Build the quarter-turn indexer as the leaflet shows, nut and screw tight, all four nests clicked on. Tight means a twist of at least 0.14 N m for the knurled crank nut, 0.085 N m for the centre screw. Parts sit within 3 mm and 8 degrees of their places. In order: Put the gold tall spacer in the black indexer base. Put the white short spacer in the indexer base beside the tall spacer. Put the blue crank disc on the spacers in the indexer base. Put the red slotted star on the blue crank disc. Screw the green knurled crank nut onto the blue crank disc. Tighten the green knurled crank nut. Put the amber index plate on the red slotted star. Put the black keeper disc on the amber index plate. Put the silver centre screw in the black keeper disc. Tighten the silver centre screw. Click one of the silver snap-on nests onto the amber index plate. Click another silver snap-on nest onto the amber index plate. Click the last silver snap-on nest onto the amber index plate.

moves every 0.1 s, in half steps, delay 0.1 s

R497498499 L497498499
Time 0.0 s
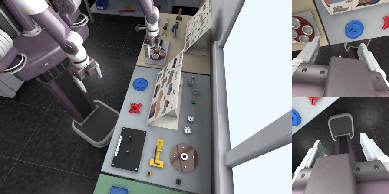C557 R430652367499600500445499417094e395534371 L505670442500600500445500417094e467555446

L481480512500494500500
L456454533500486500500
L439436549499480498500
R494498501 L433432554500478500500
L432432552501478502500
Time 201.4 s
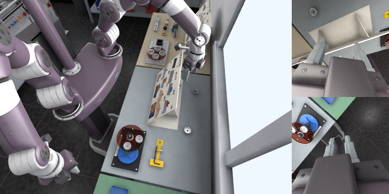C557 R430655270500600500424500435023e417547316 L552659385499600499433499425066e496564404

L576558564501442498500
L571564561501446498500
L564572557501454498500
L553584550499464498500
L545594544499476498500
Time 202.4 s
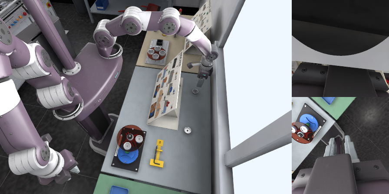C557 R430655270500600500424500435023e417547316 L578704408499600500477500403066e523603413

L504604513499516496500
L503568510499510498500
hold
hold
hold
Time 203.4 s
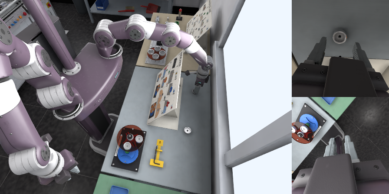C557 R430655270500600500424500435023e417547316 L579722409500600500468500405066e525621414

hold
L501504502497490490503
L502510501495480483495
L502512501497476480500
L502512501497476480494
L502518501497478480500
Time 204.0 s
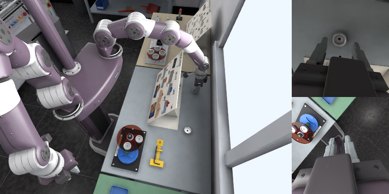C557 R430655270500600500424500435023e417547316 L580724409509600498479500402061e525618415

L503524503498480484494
L502532501499488490500
L498534501
L496524501
hold
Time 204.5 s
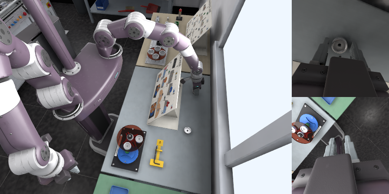C557 R430655270500600500424500435023e417547316 L580731410521598499493501400053e524622414

hold
L498496501499500498460
L500498500500500500460
L498498501500500500461
hold
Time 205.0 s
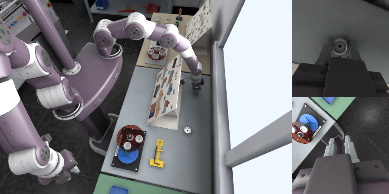C557 R430655270500600500424500435023e417547316 L581732410521598499493501400039e524623414

L498496501
L498486501
L498474501
L500458500
L500450500
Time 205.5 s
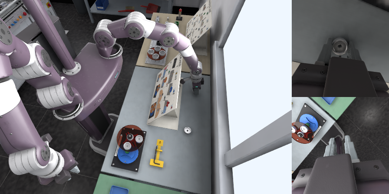C557 R430655270500600500424500435023e417547316 L580729410522598499493501400039e524618414

L498464501
hold
L499498502
hold
hold
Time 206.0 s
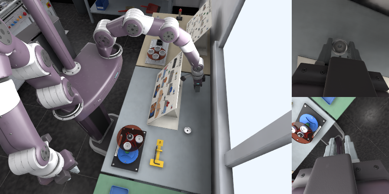C557 R430655270500600500424500435023e417547316 L580723410521598499493501400039e523614414

hold
L507452488498504501500
L514408475498508501500
L514386469500510500500
L510386468500510500500
